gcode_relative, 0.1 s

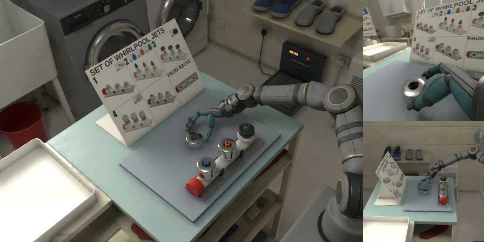R 605 -22 890, -6 75 -66, 100 8 0, 69, tips 13 -1 105, 18 79 107, 4 82 106. Base. Camera -15 642 1849, 51 -49 -70, -73 -68 -6

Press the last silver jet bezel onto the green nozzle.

G91 G1 X-0.4 Y2.4 Z-2.4 A0.0 B0.0 C0.0 S64.9
M100 (thumb) 0.0 2.0 -0.2
M100 (index) 0.0 2.0 -0.4
M100 (middle) 0.0 -1.8 0.0
